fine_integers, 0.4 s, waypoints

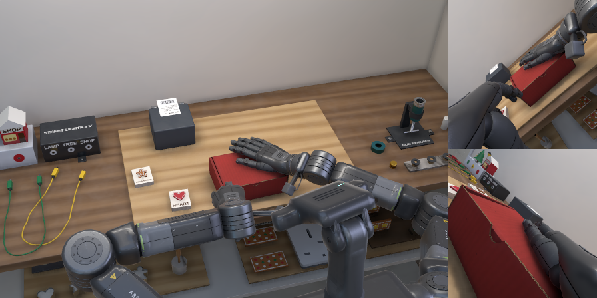R 685 -83 833, 39 27 -88, 73 50 47, 29, tips 54 105 74, 27 143 96, 4 154 102, -18 145 97, -40 123 85. L 496 46 913, 25 -6 -97, -94 21 -26, 96, tips 15 12 123, 24 -106 124, 6 -106 125, -10 -40 66, -21 -39 60. Base. Camera -382 370 1986, 70 -24 -67, -32 -95 0
68460,-8293,83273,13298,25183,6354,2893,5377,10453,7444,2661,14340,9630,400,15352,10198,-1772,14502,9736,-4019,12301,8485,49628,4562,91282,-18561,23091,-3066,9600,1547,1193,12313,2378,-10629,12394,636,-10640,12506,-976,-4030,6615,-2128,-3889,6006,0,0,0

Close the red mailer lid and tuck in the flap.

68576,-8357,83372,13274,25165,6311,2848,5144,10518,7478,2661,14362,9597,413,15268,10181,-1779,14499,9740,-4022,12290,8497,49787,5162,91331,-18735,23068,-3074,9321,1547,593,12413,2378,-9529,12494,636,-9940,12506,-978,-4053,6615,-2107,-3892,6007,14,-8,2
